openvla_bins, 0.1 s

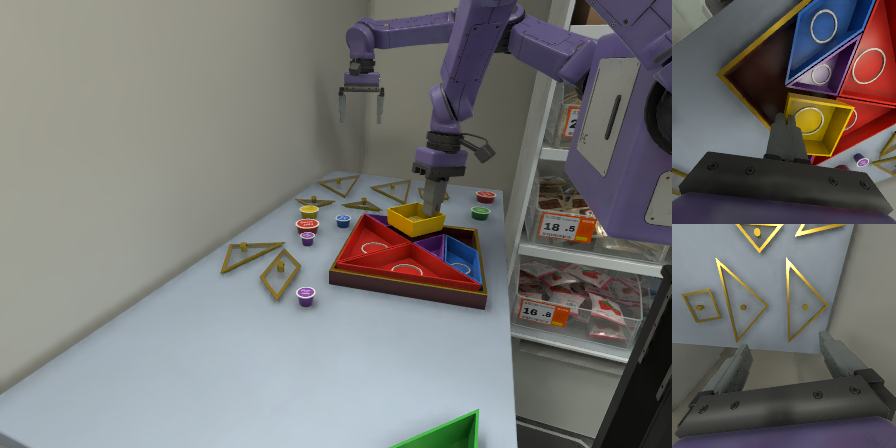R 70 -302 1071, -1 92 40, -100 -5 8, 94. L 194 -30 763, -9 93 36, -87 10 -48, 2. Base. Camera 355, 1 -92 -40

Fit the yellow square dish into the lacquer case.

128 128 128 128 128 128 255 128 132 130 128 128 128 0 128 128 128
